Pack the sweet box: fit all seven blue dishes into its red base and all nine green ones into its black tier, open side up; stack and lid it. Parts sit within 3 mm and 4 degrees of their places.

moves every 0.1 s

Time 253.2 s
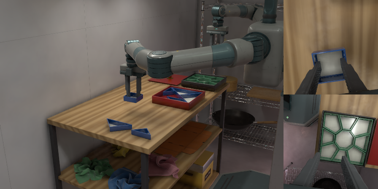C519 R619605759500600500416500554052e694544799 L488638641499600500590501456049e516574559

L551497551500479499500
L551498551500479499500
L551499551500479499500
L551499551501479500500e491504546
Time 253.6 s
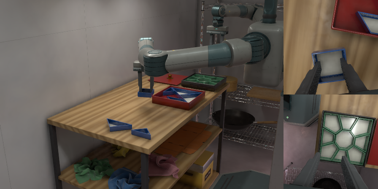C519 R619605759500600500416500554052e694544799 L505637658500600499598500479049e513575571

L551499551501479500500e492502549
L551499551501479500500
L551500551501479499500
L550502549500479499500
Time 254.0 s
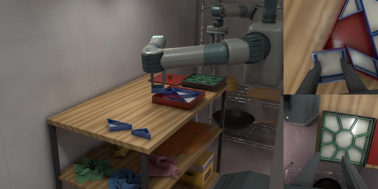C519 R619605759500600500416500554052e694544799 L522638675500600500600500503049e511576588

L548505547500481499500
L543508542500485500500
L536510535501489500500
L528511527
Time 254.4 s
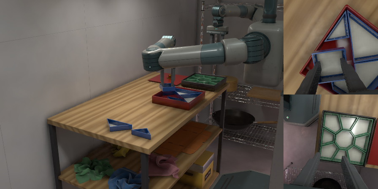C519 R619605759500600500416500554052e694544799 L536641688500600500598500520049e512579606

L521511520501497500500
L513508511
L506504505
hold
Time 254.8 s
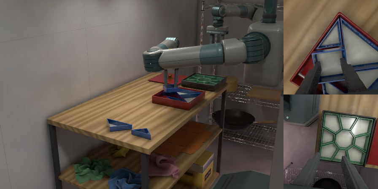C519 R619605759500600500416500554052e694544799 L540643693500600500598500522049e513581612

hold
hold
hold
hold
L500499498
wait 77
L501500497
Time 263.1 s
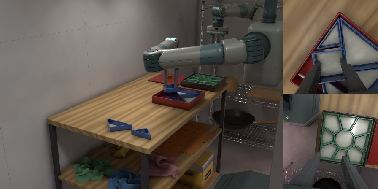C519 R619605759500600500416500554052e694544799 L540644693500600500598500522049e513581612

L501503497499500500500
L501510497
L501516498
L500520498
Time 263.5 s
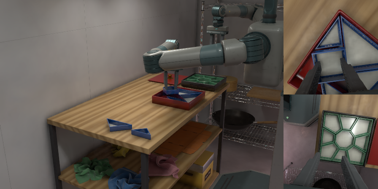C519 R619605759500600500416500554052e694544799 L540647692500600499598500522049e513583612

L500520498
L500518498
L500513499
L500508499
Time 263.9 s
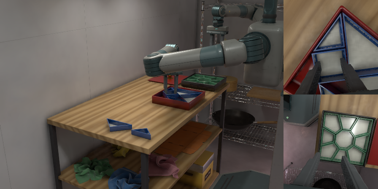C519 R619605759500600500416500554052e694544799 L540653692500600499598501522049e514587612

L501505499
hold
L501501499501500500490
L500500499501500500490
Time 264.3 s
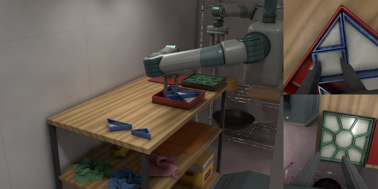C519 R619605759500600500416500554052e694544799 L540654692500600499598500522038e514588611

L500499499500500500490
L500497499500500500496
L501493499
L501483499
